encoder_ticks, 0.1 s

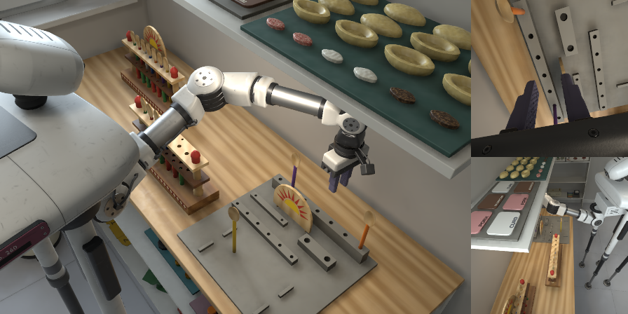R joints 0 111 93 78 69 92 -152, 692 -374 261, 0 1 -100, -97 26 0, 29. Torso joints 676. Base. Camera -81 -675 1101, 55 47 -69, 65 -76 0
2043,3308,3107,2930,2835,3093,320,29,676,0,0,2048

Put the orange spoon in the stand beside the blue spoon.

2156,3283,3137,2789,2850,3102,356,29,676,0,0,2048
